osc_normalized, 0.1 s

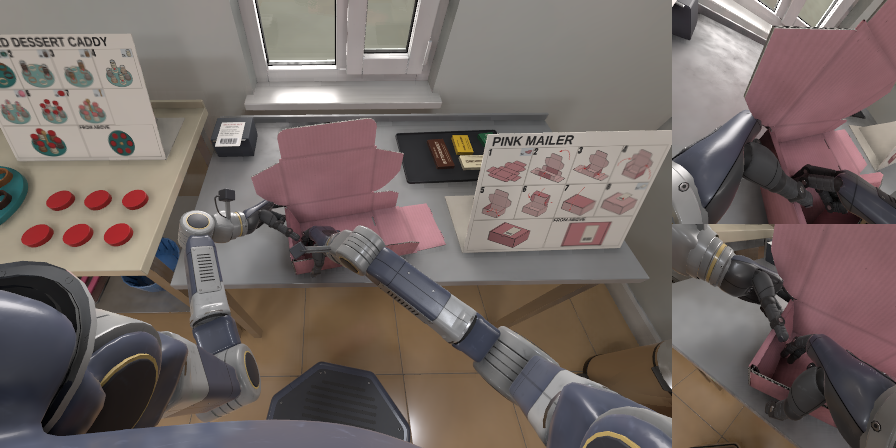R 403 132 791, -18 29 -94, 91 40 -4, 70, tips 14 5 124, 24 91 125, 7 89 126, -9 40 66, -21 39 60. L 484 184 824, 5 -91 -40, -96 -16 23, 96, tips 21 14 122, 24 -106 124, 6 -106 125, -10 -40 66, -22 -39 60. Base. Head 10 57. Camera 100 12 1428, 54 10 -83, 18 -98 0

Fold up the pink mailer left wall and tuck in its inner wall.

[-0.006, 0.021, 0.014, -0.003, 0.013, -0.004, -0.45, 0.000, 0.000, 0.000, 0.000, 0.000, 0.000, 0.000, 0.000, 0.000, 0.000, 0.000, 0.000, 0.000, 0.000, 0.000, 0.000, 0.000, 0.000, 0.000, 0.000, 0.000, -0.88, 0.000, 0.000, 0.000, 0.000, 0.000, 0.000, 0.000, 0.000, 0.000, 0.000, 0.000, 0.000, 0.000, 0.000, 0.000, 0.000, 0.000, 0.000, 0.000, 0.000]
